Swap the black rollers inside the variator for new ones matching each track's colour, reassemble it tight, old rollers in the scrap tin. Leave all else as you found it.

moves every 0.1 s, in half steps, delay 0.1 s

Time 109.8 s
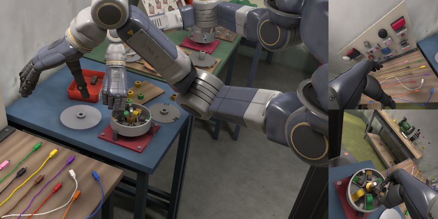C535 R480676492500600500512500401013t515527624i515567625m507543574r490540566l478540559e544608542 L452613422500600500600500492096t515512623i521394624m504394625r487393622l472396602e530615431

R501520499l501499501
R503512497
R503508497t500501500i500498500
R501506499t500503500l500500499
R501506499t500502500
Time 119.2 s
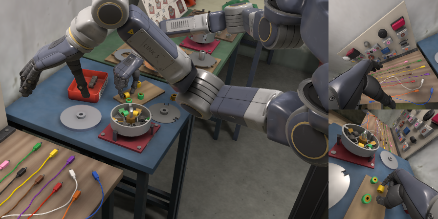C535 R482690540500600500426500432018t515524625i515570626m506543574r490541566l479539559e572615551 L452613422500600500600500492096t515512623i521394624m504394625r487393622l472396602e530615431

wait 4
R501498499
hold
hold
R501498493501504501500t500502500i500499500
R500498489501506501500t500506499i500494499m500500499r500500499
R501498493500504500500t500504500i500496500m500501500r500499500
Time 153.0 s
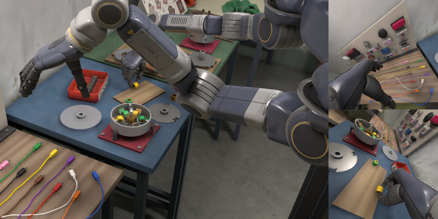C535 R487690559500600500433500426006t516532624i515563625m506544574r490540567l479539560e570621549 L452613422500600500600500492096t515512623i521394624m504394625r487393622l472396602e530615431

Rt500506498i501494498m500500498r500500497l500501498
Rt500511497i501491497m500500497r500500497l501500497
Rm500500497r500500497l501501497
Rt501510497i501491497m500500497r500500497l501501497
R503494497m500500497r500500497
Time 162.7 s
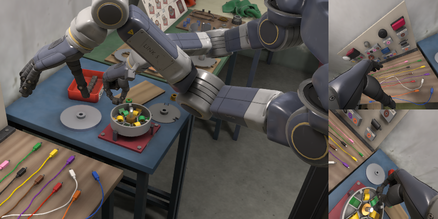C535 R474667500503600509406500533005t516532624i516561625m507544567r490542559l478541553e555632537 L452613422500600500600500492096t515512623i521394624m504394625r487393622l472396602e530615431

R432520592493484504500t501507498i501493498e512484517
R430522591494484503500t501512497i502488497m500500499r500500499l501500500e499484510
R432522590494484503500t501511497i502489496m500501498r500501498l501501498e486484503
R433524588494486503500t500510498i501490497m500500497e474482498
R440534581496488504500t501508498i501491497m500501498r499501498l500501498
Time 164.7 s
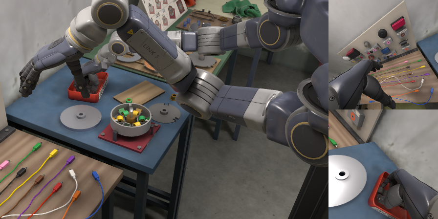C535 R446691537500600500401500514015t515525624i515567626m506544566r490542560l478540554e550630535 L452613422500600500600500492096t515512623i521394624m504394625r487393622l472396602e530615431

Rm500501504l501499504
Rm500500502r500500502
Rm500500502r500500502l500500502
R503494497m500500502
R503484497m500500502r500499501
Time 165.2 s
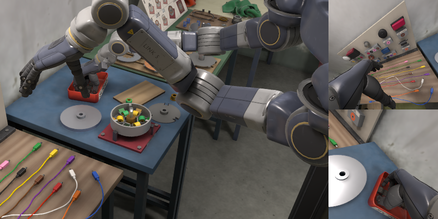C535 R446691537500600500401500514018t515524624i515570626m506544571r490542564l479539559e550630535 L452613422500600500600500492096t515512623i521394624m504394625r487393622l472396602e530615431

R501472499m500500502r500499501
R501460499m500500502e497480511
R518452495499506501500r500499501
R553448487500518500500
R589456479500532500500
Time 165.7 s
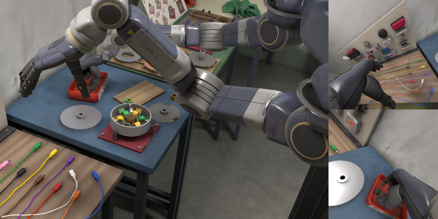C535 R448681536500600500402500517018t515524624i515570626m506544574r490540566l478539559e552627538 L451613422500600500600500492096t515512623i521394624m504394625r487393622l472396602e530615431

R612474474500546500500e580530512
R622492473499554499500e579542498
R622500473499556499500e573548484
R607510474500548497500e562546476
R579528481501532499500e549538475
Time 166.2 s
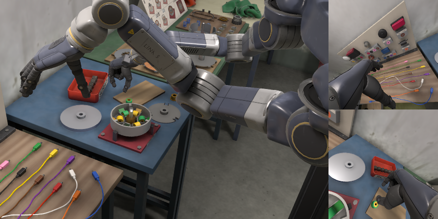C535 R479677530499600500419499558018t515524624i515570626m506544574r490540566l478539559e574637540 L452613422500600500600500492096t515512623i521394624m504394625r487393622l472396602e530615431

R551536487500516497500
R522528494
R506514497
hold
hold
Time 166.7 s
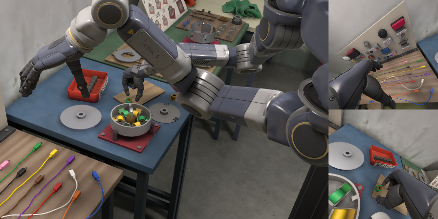C535 R487684528500600500426500567018t515524624i515570626m506544574r490540566l478539559e582643535 L452613422500600500600500492096t515512623i521394624m504394625r487393622l472396602e530615431

hold
R503510500
R504520501
R503520500
R501516499
R499512501
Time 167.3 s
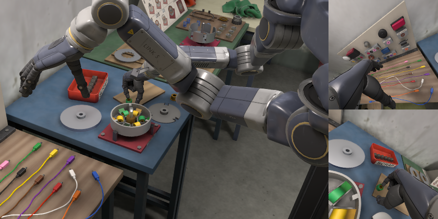C535 R487687528500600500426500567018t515524624i515570626m506544574r490540566l478539559e583644534 L452613422500600500600500492096t515512623i521394624m504394625r487393622l472396602e530615431

R494512506
R492514509
R492514509i501498499
R490510507
R490508507
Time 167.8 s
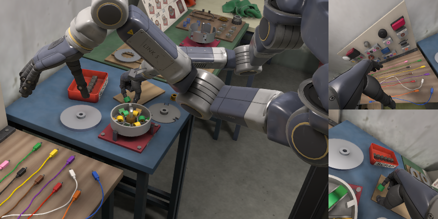C535 R485689531500600500426500567019t515524624i515572626m506544574r490540566l478539559e581644534 L451613422500600500600500492096t515512623i521394624m504394625r487393622l472396602e530615431

R489504509i500497500
R488500510i500497500
R490496507i500499500
hold
Ri500501500
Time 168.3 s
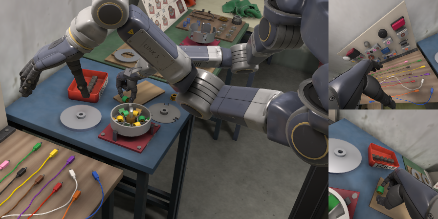C535 R482690534500600500426500567018t515524624i515569625m506544574r490540566l478539559e578643535 L452613422500600500600500492096t515512623i521394624m504394625r487393622l472396602e530615431

hold
Rt500503500i500497500
R503498500i500497500
R503498503i499498500
Rt499504500i499496500
Ri500496500
Rt499504500i500495500
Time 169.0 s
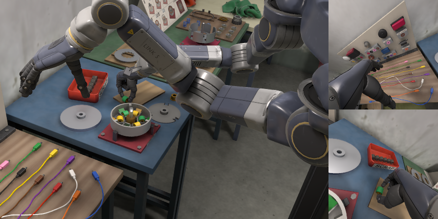C535 R482690534500600500426500567013t515527624i515567625m506544574r490540566l478539559e579643535 L452613422500600500600500492096t515512623i521394624m504394625r487393622l472396602e530615431

Rt500504500i500496500
Rt500501500i500499500
Rt501505499i501494499m500500499r500500499l501500499
Rt501509497i501490497m500500497r500500497l501500497
Rt501511497i502489497
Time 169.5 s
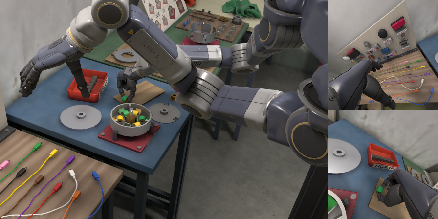C535 R482690534500600500426500567006t515531624i515562625m506544574r490540566l479539559e579643535 L452613422500600500600500492096t515512623i521394624m504394625r487393622l472396602e530615431

R503494497t501511497i502490497m500500497r500500497
R503490497m500500497r500500497l501500498
R501488499m500500497l501500498e496492507
R501486499m500500497r500500497l500500498e496492507
R501490499501500501500m500500497l500500498e496496504
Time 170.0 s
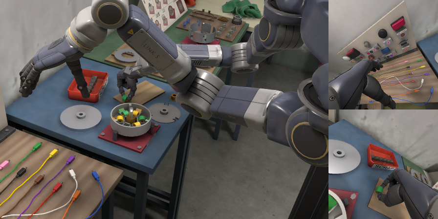C535 R482688534500600500426500567005t515533624i516560625m507544569r490540561l479539555e579642536 L452613422500600500600500492096t515512623i521394624m504394625r487393622l472396602e530615431

Rm500500497r500501497l500500498
hold
Rm500500497r500501498l500501498
R503496497
R503486497
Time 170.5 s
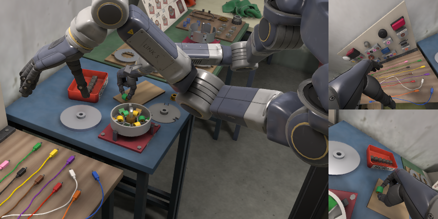C535 R482687534500600500426500567005t515533624i516560625m507544565r490541558l479540552e579642536 L452613422500600500600500492096t515512623i521394624m504394625r487393622l472396602e530615431

R503472494m500501498r500501499l500501499
R502452477501496499500
R503436453501492499500
R506434423503486497500r499502499l500501500e465478511
R509440398506480494500e451478508
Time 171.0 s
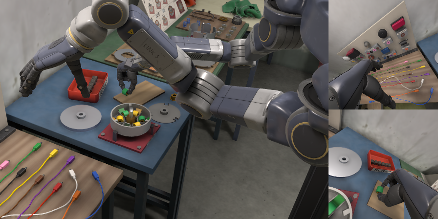C535 R482678529500600501424500565005t515533624i516560625m507545562r490542556l478541551e576640538 L452613422500600500600500492096t515512623i521394624m504394625r487393622l472396602e530615431

R508448384508476494500e438482499
R508456381507476496500e429486491
R509468379507476496500e425488481
R510486382507476496500e426494471
R507520411506482497500e451506470
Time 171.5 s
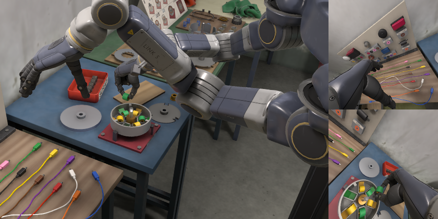C535 R484665499504600508412500547005t515533624i516560625m507545562r490543556l478542551e559635537 L452613422500600500600500492096t515512623i521394624m504394625r487393622l472396602e530615431

R506550445503490497500e484518476
R504552473e502518486
R503538491
R503524500
R501512499
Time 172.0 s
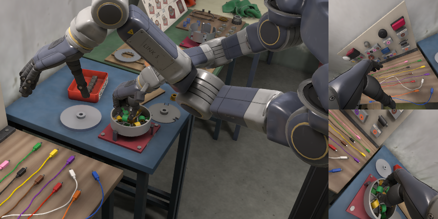C535 R485675486505599511408500539005t515533624i516560625m507545562r490543556l478542551e554639531 L452613422500600500600500492096t515512623i521394624m504394625r487393622l472396602e530615431

hold
R503500497
hold
hold
R501504499501506501500
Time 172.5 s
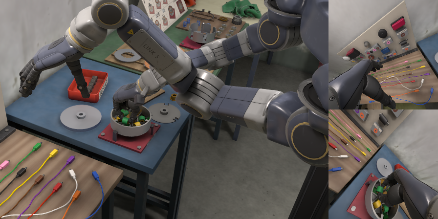C535 R485676486505599511408500539005t515533624i516560625m507545562r490543556l478542551e555639531 L452613422500600500600500492096t515512623i521394624m504394625r487393622l472396602e530615431

R503510500501510501500
R503516500t502510497
R501518499
R501516499
R503510497
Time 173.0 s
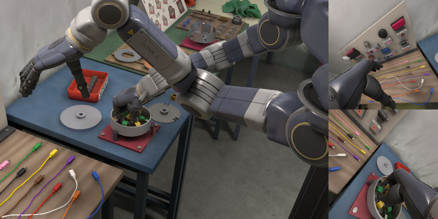C535 R485680486505599511410500543005t516533624i516560625m507545562r490543556l478542551e556641530 L452613422500600500600500492096t515512623i521394624m504394625r487393622l472396602e530615431

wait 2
Rt501505499i501495499
R501500499t500499500i500499500
R501498499t500498500i500501500
R501496499t500498500i500503500
R503488497t500497500i500504500
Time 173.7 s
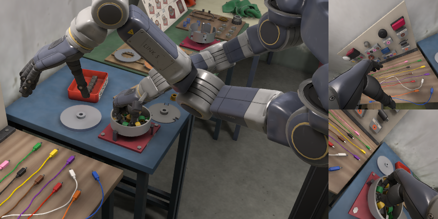C535 R485681486505599511410499543007t516531624i516561625m507545562r490543556l478542551e556641530 L452613422500600500600500492096t515512623i521394624m504394625r487393622l472396602e530615431

R503476497
R503466497i500503500m500499504r500499502l500499501
R501462499t500499500i499502500m500499506r500498506l501498505e482484505
R501468499t500499500r500499504l500499503
R501476499i499501500m500500506r501497504l501498505
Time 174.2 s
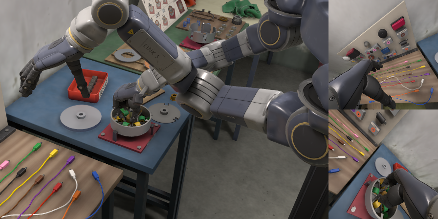C535 R485674486505599511410500543012t516528624i516566625m507544566r490542558l478541553e554639530 L452613422500600500600500492096t515512623i521394624m504394625r487393622l472396602e530615431

R503486497r500498504l500500503
Rm499501503
Rm499500502r500500502l500500502
Rm500500502r500500502
Rt500499500
Rt499495501i499505501l501500501
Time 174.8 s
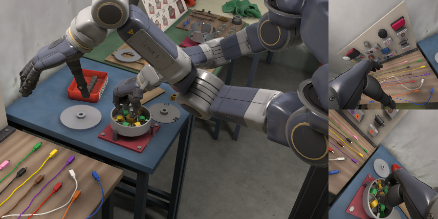C535 R485671486505599511410500543013t515527624i515567626m506544573r490539565l478540559e553638531 L452613422500600500600500492096t515512623i521394624m504394625r487393622l472396602e530615431

R501498499t499484502i499518502
Rt500471501i500529500m500500501r500501500
Rt501467498i501531497
Rt501476497i501521496r500501501
Rl500499500
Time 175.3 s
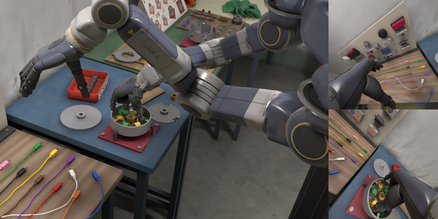C535 R485671486505599511410500543062t515495625i515600625m507544574r490540566l479540559e553638531 L452613422500600500600500492096t515512623i521394624m504394625r487393622l472396602e530615431

hold
hold
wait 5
R506498503t500506501i500487502
R510498510t500511501i500482498
R520500519t500514501i500484496
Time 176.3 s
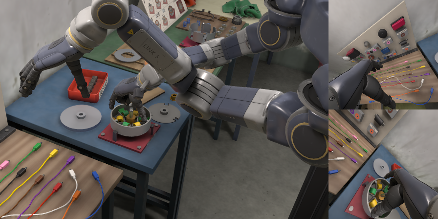C535 R486671487505599511410500543064t515492624i515598625m507544574r490540566l479539559e553638531 L452613422500600500600500492096t515512623i521394624m504394625r487393622l472396602e530615431

R529500530500498500500t500512497i500487486
R538500541497496500500t500511491i501489485
R544500550496494502500t500513483i501490489e582492536
R548500557496492502500i500497495e597486537
R551500559496490502500t500509490i500497499e606482531
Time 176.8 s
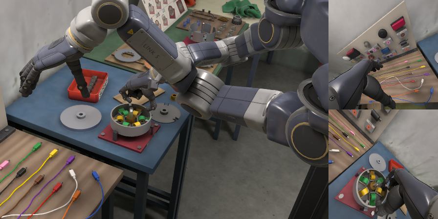C535 R495672498504600509408500540031t516513612i516576608m507544574r490540566l479539559e568638537 L452613422500600500600500492096t515512623i521394624m504394625r487393622l472396602e530615431

R551502559494490500500t499500501i500497499r500500499e610478524
R551504559493490502500t500501503i501494499m500500498r500500497l500501498e611472514
R550510558494492503500t500501499i500499500m499500500r500500499l501500500e610468506
R550518555496492502500t501505496i500499500m500500499e602462500
R545532551496490502500t501507496i501497499m500500497r500500498l500500498e585442506
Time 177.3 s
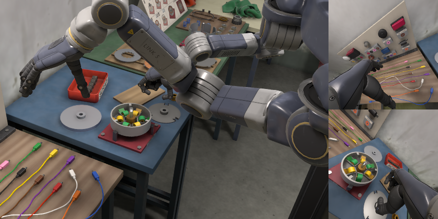C535 R508674514501600504405500531025t516518608i517572607m506544573r490540565l479539559e599632543 L452613422500600500600500492096t515512623i521394624m504394625r487393622l472396602e530615431

R539542546496492502500t501501499i500501500m500500501r500500501l500500501e563428515
R529548533496494502500t500499500e532434519
R519550521496496502500e505450518
R510546510497496500500e491468516
R504536501e485486510
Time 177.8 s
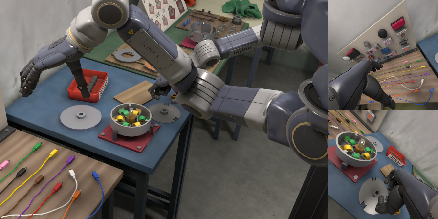C535 R516687524500600500403500525023t516520606i517573607m506544574r490540566l479539560e613616546 L452613422500600500600500492096t515512623i521394624m504394625r487393622l472396602e530615431

R501524499e485494507
R503512497e489496506
R503504500e493496504
R501500499e494498503
hold
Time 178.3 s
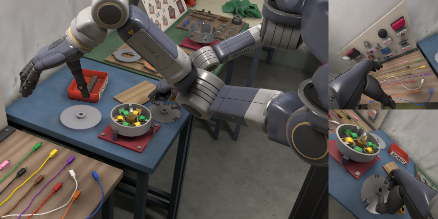C535 R517691524501600500403501524023t516520606i517573607m506544574r490540566l479539560e610613548 L452613422500600500600500492096t515512623i521394624m504394625r487393622l472396602e530615431

hold
R500510497e490498505
R501522499e483498506
R501524499e489504503
R501520499e496512499
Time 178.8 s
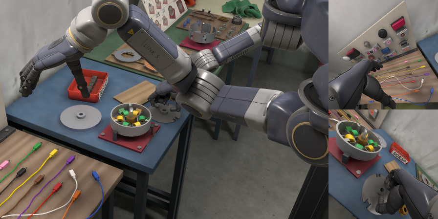C535 R516695524501600500403501524023t516520606i517573607m506544574r490540566l479539560e608613549 L452613422500600500600500492096t515512623i521394624m504394625r487393622l472396602e530615431

R503512497e498512496
R503508497e500508497
Re499504499
hold
Rt501504500i500497501
Rt501505500i500496501
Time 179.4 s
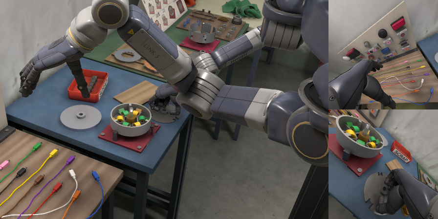C535 R516698524500600500403500524023t516520606i517573607m506544574r490540566l479539560e608615548 L452613422500600500600500492096t515512623i521394624m504394625r487393622l472396602e530615431

hold
Rt500503500i500496500
Ri500495500
Rt500499500
Ri500499500
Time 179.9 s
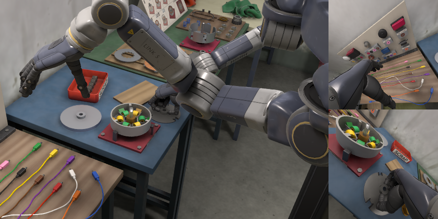C535 R516697524500600500403500524015t517526606i517568607m506544574r490540566l479539560e608615548 L452613422500600500600500492096t515512623i521394624m504394625r487393622l472396602e530615431

Rt500502499i500498499m500500499r500500499l500500499
Rt501507498i501496498m500500497r500500497l501500497
Rt501507498i501495498
Rt500507498i501493498m500500497r500500497l501500497
Rt500507498m500500497r500500497l501500497
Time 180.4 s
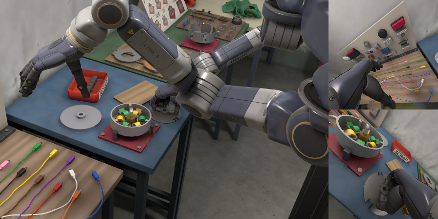C535 R516698524501600500403501524014t517526606i518566607m506544571r490540563l479539557e608615548 L452613422500600500600500492096t515512623i521394624m504394625r487393622l472396602e530615431

Rm500500497r500500497
Ri501492498m500500497r500500497l500500498
Rm500500497r500500497l500500498
R501498499
R501486499m500500497r500501498l500501498
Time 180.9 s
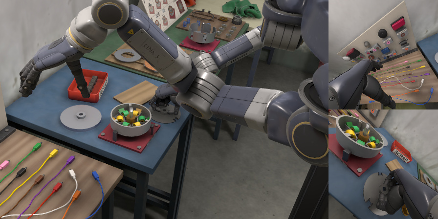C535 R516697524500600500403500524013t517527606i517566607m506544567r490540559l479539553e608615548 L452613422500600500600500492096t515512623i521394624m504394625r487393622l472396602e530615431

R501470499
R497438494500496500500
R491410486500492500500m500501498r499501499l500501499e478422526
R475398468500486500500e456412529
R456400447500480500500e430418527
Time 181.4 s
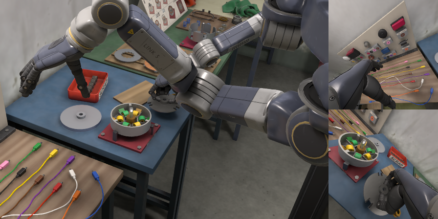C535 R515683523501600500402501520013t517527607i517566608m506545563r490541557l479540551e606605551 L452613422500600500600500492096t515512623i521394624m504394625r487393622l472396602e530615431

R437422430500478500500i502492496r500501499l500501500e400446521
R424446417500478500500e384476514
R421466412500478500500e373496501
R424480414501482501500e377506491
R443504432500488503500e406520486
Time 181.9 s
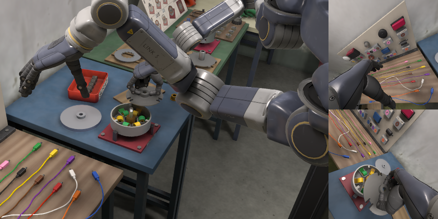C535 R496667502501600500400501500014t517527607i518566608m506545563r490542556l478542551e579593556 L451613422500600500600500492096t515512623i521394624m504394625r487393622l472396602e530615431

R463522454499494501500
R485522478
R497512494
R501504499
R501502499
